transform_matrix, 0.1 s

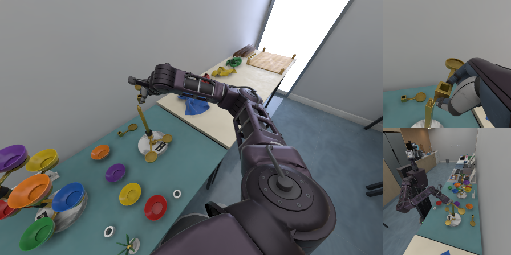R 578 -129 333, 29 46 -84, 92 -37 12, 9, tips 12 25 104, 13 55 105, 5 38 53, -9 35 47, -18 35 42. Base. Head -36 49. Camera 115 -48 648, 53 -38 -76, -58 -81 0
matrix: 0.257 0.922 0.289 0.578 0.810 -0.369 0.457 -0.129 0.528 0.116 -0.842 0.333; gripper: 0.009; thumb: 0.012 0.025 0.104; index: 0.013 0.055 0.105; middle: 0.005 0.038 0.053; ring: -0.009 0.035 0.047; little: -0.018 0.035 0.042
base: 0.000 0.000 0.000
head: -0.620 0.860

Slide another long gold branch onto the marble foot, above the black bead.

matrix: 0.248 0.920 0.304 0.580 0.811 -0.369 0.455 -0.123 0.530 0.134 -0.837 0.332; gripper: 0.000; thumb: 0.016 0.056 0.089; index: 0.020 0.020 0.085; ring: -0.009 0.036 0.047
base: 0.000 0.000 -0.001
head: -0.619 0.860
